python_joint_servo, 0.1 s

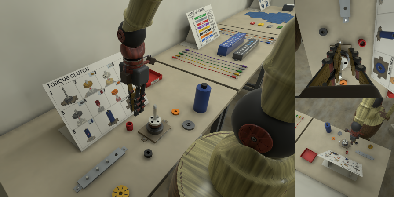R joints 7 -5 37 114 1 34 -97, 435 -46 182, 1 1 -100, 100 -2 1, 18. Torso joints 257. Base. Camera 31 339 638, 53 -60 -60, -76 -65 -2
arm.servo_j([0.125, -0.082, 0.640, 1.989, 0.025, 0.585, -1.695])
arm.gripper.move(0.018)
torso.move(0.257)
base.move(0.000, 0.000, 0.000)

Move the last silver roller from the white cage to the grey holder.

arm.servo_j([0.254, -0.087, 0.620, 1.978, 0.005, 0.622, -1.909])
